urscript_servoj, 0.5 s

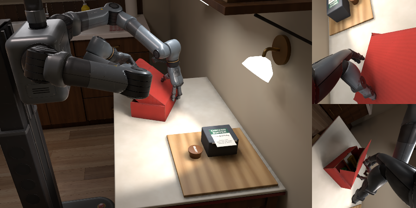R joints 74 29 -85 136 22 -90 46, 376 117 234, 51 -22 -83, 41 91 1, 96, tips 17 -12 122, 29 105 123, 6 107 124, -13 40 67. L joints 80 59 -93 99 88 -63 -7, 565 200 108, -20 51 -84, -40 74 54, 96, tips 17 13 121, 29 -106 123, 6 -107 125, -13 -40 66. Torso joints 708. Base. Camera 312 -1103 770, 12 86 -49, 99 -16 -3
servoj([1.2926, 0.4984, -1.4834, 2.3685, 0.3857, -1.5704, 0.7976]) # right
rq_move(0) # right
set_thumb([0.017, -0.012, 0.122]) # right
set_index([0.029, 0.105, 0.123]) # right
set_middle([0.006, 0.107, 0.124]) # right
set_ring([-0.013, 0.040, 0.067]) # right
servoj([1.3896, 1.0341, -1.6176, 1.7288, 1.5295, -1.0943, -0.1267]) # left
rq_move(0) # left
set_thumb([0.017, 0.013, 0.121]) # left
set_index([0.029, -0.106, 0.123]) # left
set_middle([0.006, -0.107, 0.125]) # left
set_ring([-0.013, -0.040, 0.066]) # left
set_torso([0.708])
set_base([0.000, 0.000, 0.0000])

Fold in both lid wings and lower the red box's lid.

servoj([1.2377, 0.4154, -1.3210, 2.1592, 0.5360, -1.1267, 0.6885]) # right
set_thumb([0.017, -0.013, 0.122]) # right
set_index([0.029, 0.106, 0.123]) # right
set_middle([0.006, 0.107, 0.125]) # right
servoj([1.3881, 1.0368, -1.6171, 1.7300, 1.5295, -1.0908, -0.1277]) # left
set_thumb([0.018, 0.010, 0.121]) # left
set_index([0.030, -0.107, 0.124]) # left
set_ring([-0.013, -0.041, 0.066]) # left
set_base([0.000, 0.000, -0.0001])
